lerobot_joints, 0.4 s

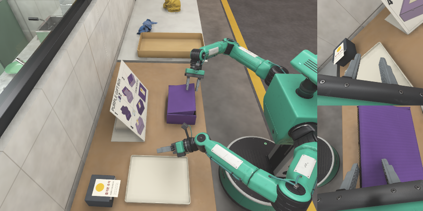R joints 93 54 -76 103 -67 72 -47, 592 -176 900, 12 59 -80, 98 6 19, 50. L joints 118 48 -122 105 -145 47 35, 763 270 904, 92 -2 -40, -33 -61 -73, 40. Torso joints 391. Base. Camera 737 811 1801, 4 -68 -73, -100 -5 -1
{"right_j1.pos": 92.8, "right_j2.pos": 53.8, "right_j3.pos": -75.9, "right_j4.pos": 103.4, "right_j5.pos": -67.3, "right_j6.pos": 72.4, "right_j7.pos": -46.6, "right_grip.pos": 45, "left_j1.pos": 118.2, "left_j2.pos": 48.1, "left_j3.pos": -121.8, "left_j4.pos": 105.1, "left_j5.pos": -145.5, "left_j6.pos": 46.9, "left_j7.pos": 35.4, "left_grip.pos": 37, "t1.pos": 391.0, "forward.pos": 0.0, "left.pos": 0.0, "turn_left.pos": 0.0}

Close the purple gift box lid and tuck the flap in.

{"right_j1.pos": 92.2, "right_j2.pos": 51.2, "right_j3.pos": -77.2, "right_j4.pos": 98.4, "right_j5.pos": -61.4, "right_j6.pos": 78.5, "right_j7.pos": -44.6, "right_grip.pos": 45, "left_j1.pos": 115.7, "left_j2.pos": 49.2, "left_j3.pos": -122.5, "left_j4.pos": 92.6, "left_j5.pos": -138.8, "left_j6.pos": 35.7, "left_j7.pos": 11.1, "left_grip.pos": 37, "t1.pos": 390.6, "forward.pos": 0.1, "left.pos": 0.1, "turn_left.pos": 0.0}
